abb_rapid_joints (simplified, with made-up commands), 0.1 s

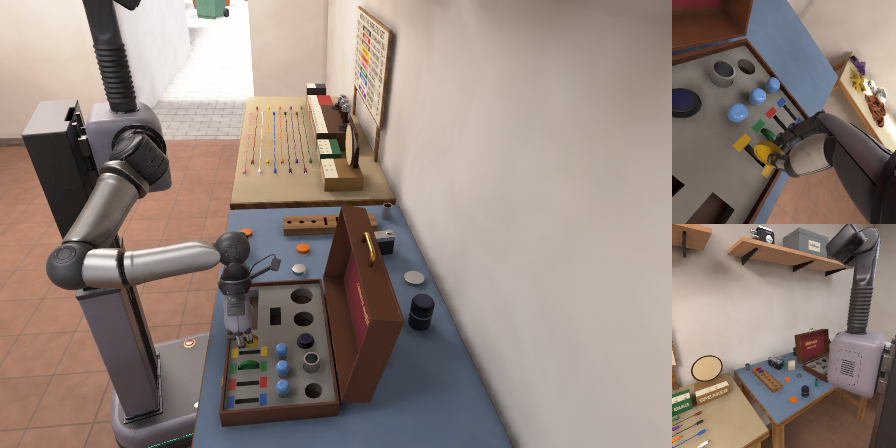R joints 120 131 60 120 45 97 -84, 225 -507 93, 7 19 -98, -23 -95 -21, 4, tips 13 30 104, 19 46 105, 5 46 105, -8 36 47. Torso joints 834. Base. Camera 153 -1141 803, 32 77 -56, 93 -36 4
MoveAbsJ [120.1,130.6,60.2,120.4,45.3,96.5,-84.1], v10, fine, tool0;
g_MoveTo 3.6;
Set_thumb [12.7,30.1,104.1];
Set_index [19.3,46.4,105.2];
Set_middle [5.1,46.1,105.0];
Set_ring [-8.3,35.6,47.3];
Set_torso [833.5];
Set_base [0.0,0.0,0.0];

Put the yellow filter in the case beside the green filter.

MoveAbsJ [120.7,130.7,59.9,120.4,45.0,96.8,-84.3], v30, fine, tool0;
g_MoveTo 0.0;
Set_thumb [13.8,41.1,100.6];
Set_index [18.2,40.4,103.0];
Set_middle [4.4,40.6,102.5];
Set_ring [-8.2,34.8,48.0];
Set_base [0.1,-0.1,0.0];
